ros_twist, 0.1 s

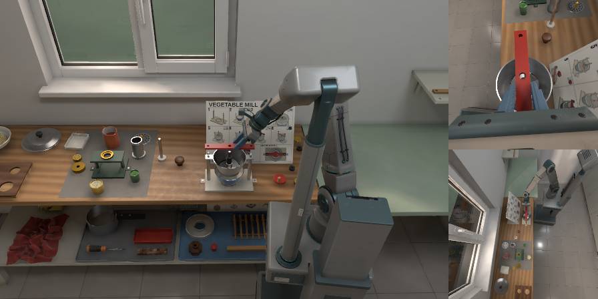R 397 368 224, -9 58 -81, 99 15 0, 27. Base. Camera -811 312 1272, 74 7 -67, 10 -99 1

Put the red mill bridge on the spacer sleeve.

twist: {linear: {x: -0.002, y: 0.002, z: -0.067}, angular: {x: 0.00, y: 0.00, z: 0.00}}
gripper: {position: 0.000}
cmd_vel: {linear: {x: 0.000, y: 0.000}, angular: {z: 0.00}}
